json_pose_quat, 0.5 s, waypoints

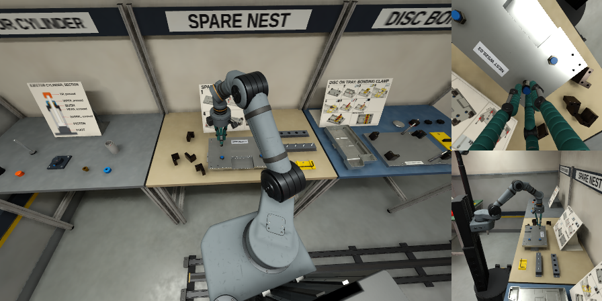R 610 -6 108, 0 -1 -100, -97 24 0, 22. Base. Head -17 52. Camera 12 147 786, 59 -18 -78, -29 -96 0
{"arm": {"position": [0.610, -0.006, 0.108], "rotation": [0.002, 0.615, -0.789, 0.002], "gripper": 0.022}, "base": [0.000, 0.000, 0.000], "head": [-0.291, 0.901]}

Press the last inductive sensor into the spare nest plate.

{"arm": {"position": [0.614, -0.006, 0.103], "rotation": [0.000, 0.615, -0.789, 0.002], "gripper": 0.001}}
